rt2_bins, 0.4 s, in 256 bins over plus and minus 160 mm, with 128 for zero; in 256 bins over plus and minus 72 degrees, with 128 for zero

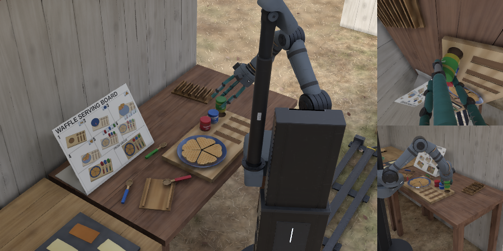R 477 302 112, -16 68 -72, 18 -70 -70, 59. Base. Camera -1511 322 1468, 79 5 -61, 7 -100 0

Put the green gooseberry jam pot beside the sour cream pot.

0 128 129 124 124 127 128 144 128 128 128
